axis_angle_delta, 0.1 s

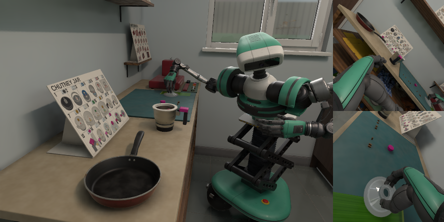R 283 -605 846, 1 1 -100, 89 45 1, 36, tips 16 20 124, 24 70 126, 6 72 125, -10 43 56, -22 41 51. L 378 228 904, -5 -100 -4, -100 5 2, 96, tips 15 22 118, 21 -115 119, 4 -116 120, -13 -116 117, -28 -112 96. Base. Camera 1300 718 1244, -56 -76 -32, -81 59 3

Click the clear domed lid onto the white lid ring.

right position: 0.0 0.0 0.0; rotation: -0.08 0.95 0.30 0.1; gripper: 2.1; thumb: 0.2 2.2 -0.5; index: -0.1 -1.0 -0.2; middle: 0.0 -1.1 -0.3; ring: -0.1 0.0 0.0; little: 0.1 0.0 0.1
left position: 0.0 0.0 0.0; thumb: 0.0 0.0 0.0; index: 0.1 0.1 0.0; middle: 0.0 0.0 0.0; ring: 0.0 0.0 0.0; little: 0.0 0.0 0.0
base: 0.0 0.0 0.0
